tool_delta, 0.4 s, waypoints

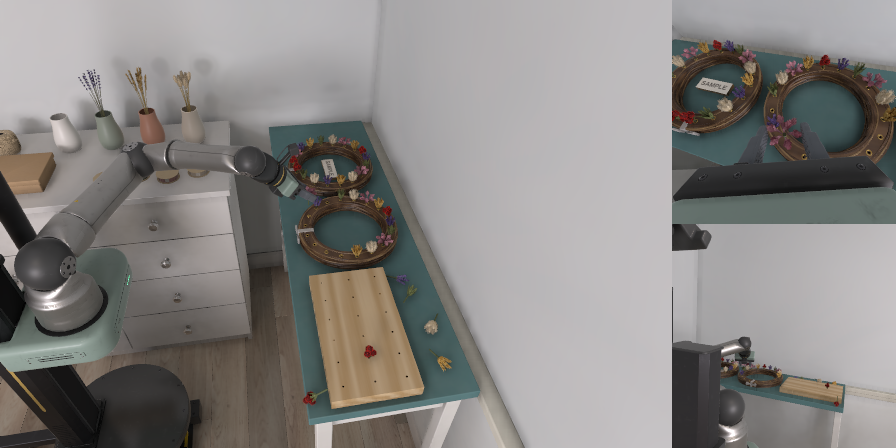R -64 807 1032, 61 71 36, 51 0 -86, 46. Base. Camera 928, 2 67 74, 100 -2 0

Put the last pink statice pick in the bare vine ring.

R491500509500500500498 B500500500
